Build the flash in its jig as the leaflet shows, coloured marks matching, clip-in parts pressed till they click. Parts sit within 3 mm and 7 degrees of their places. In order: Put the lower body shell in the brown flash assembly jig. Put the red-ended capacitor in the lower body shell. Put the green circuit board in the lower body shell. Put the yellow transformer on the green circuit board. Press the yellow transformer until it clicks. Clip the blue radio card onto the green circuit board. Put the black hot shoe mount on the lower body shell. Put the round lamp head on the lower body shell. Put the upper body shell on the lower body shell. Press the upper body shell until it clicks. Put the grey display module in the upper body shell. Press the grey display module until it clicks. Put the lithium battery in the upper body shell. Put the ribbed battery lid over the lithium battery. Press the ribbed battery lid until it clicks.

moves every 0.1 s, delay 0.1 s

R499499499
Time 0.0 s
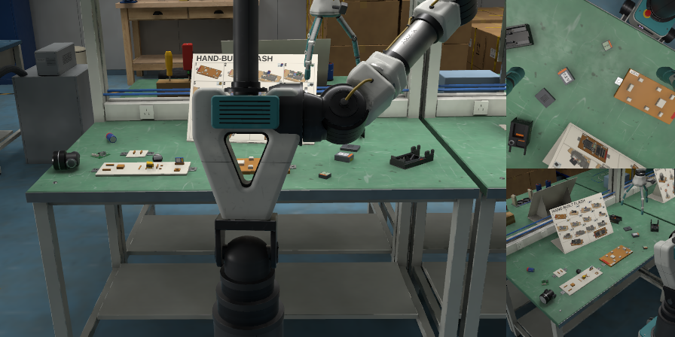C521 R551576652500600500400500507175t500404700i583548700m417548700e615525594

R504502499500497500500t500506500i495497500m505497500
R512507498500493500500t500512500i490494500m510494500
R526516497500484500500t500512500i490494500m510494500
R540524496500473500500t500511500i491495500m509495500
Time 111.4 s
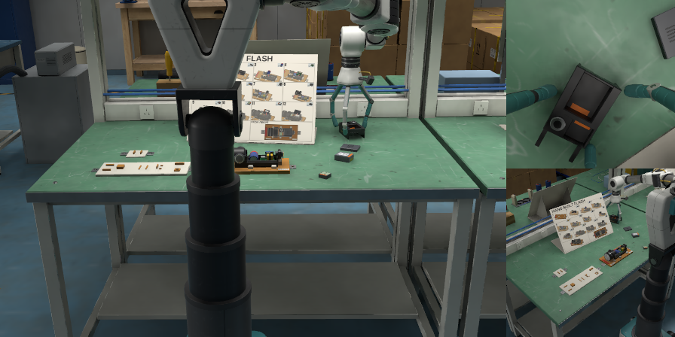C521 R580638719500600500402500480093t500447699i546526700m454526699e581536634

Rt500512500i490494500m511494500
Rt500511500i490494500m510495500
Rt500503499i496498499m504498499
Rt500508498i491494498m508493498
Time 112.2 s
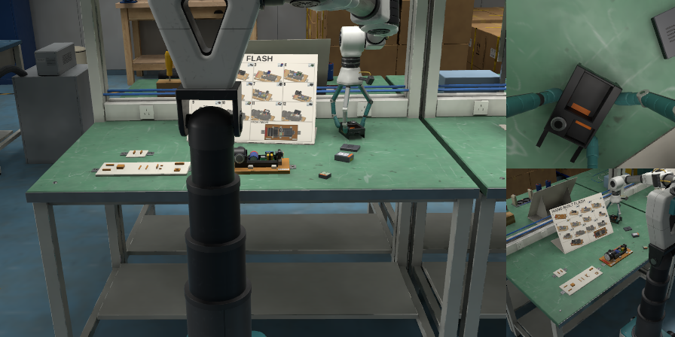C521 R580638719500600500402500480067t500455699i529520698m468522699e581536634

R498475496t500518498m507485498
R495457487500495500500i497488499m504485498
R490445474500489500500
R483448455500482500500i498488499m503485498
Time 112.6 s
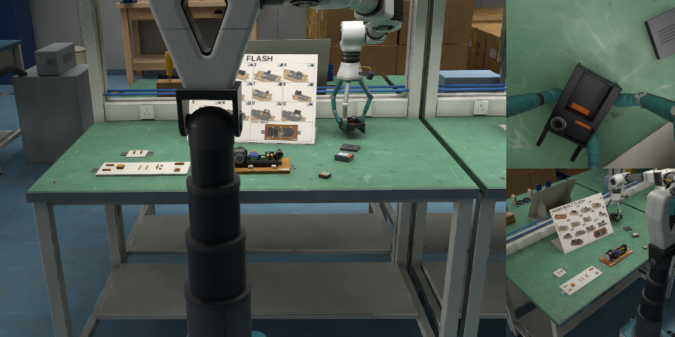C521 R579627716500600500403500476064t500454699i528519699m471520699e589529630

R477461438500478500500i499488499
R472479425499474500500i500488499m502485498
R469491421499471500500
R463497422499469501500e530491455
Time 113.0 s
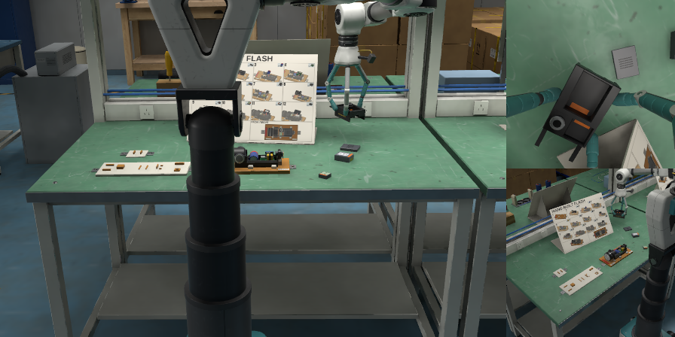C521 R573618698501600501411501454065t500454699i529519699m471520699e605522614

R457499426499467501500i501488498
R447499433498466501500
R438500441498466500500
R430500450498466500500
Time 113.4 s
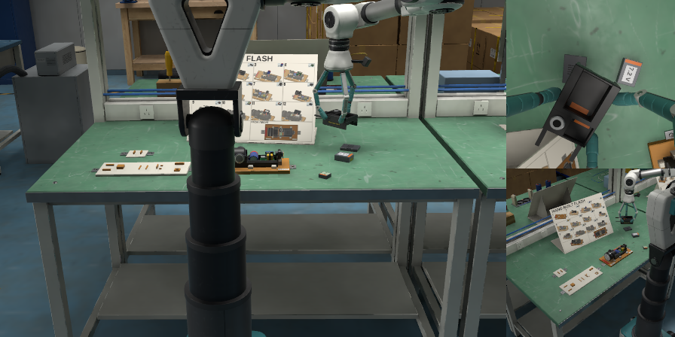C521 R560617674500600501434501425065t500454699i529518698m471519699e611521605

R425499457499467500500
R423499462499468500500e484505527
R422499464499470500500e479506534
R425499466499474500500e475507537
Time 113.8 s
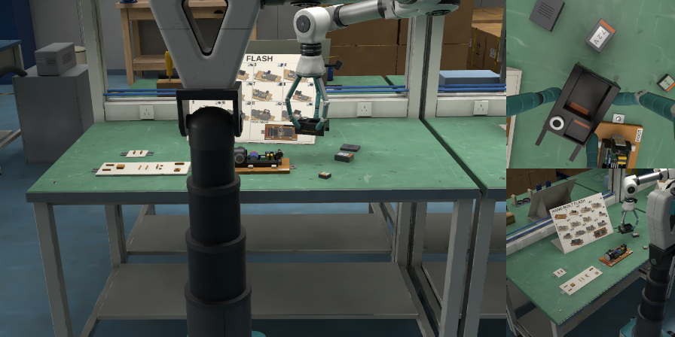C521 R536618658501600501467501406065t500454699i529518698m471519699e606522613

R431500468499478500500e471510537
R440502472500483501500e473511531
R449505476500487501500e473510528
R462510482500492501500e479511520
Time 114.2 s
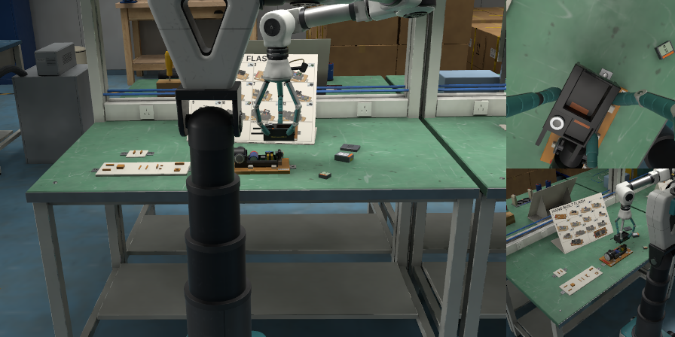C521 R512619646500600501493501400065t500454699i529518698m471519699e595526625

R474512487500495500500e485511513
R486510493
hold
hold
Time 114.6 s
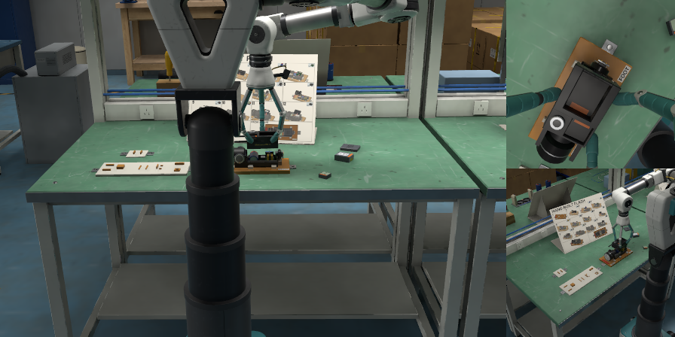C521 R506622643501600500497500400065t500454699i529518698m471519699e591529629

R498499499
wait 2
R500504499500501500500
R500509499
R501513499500502500500
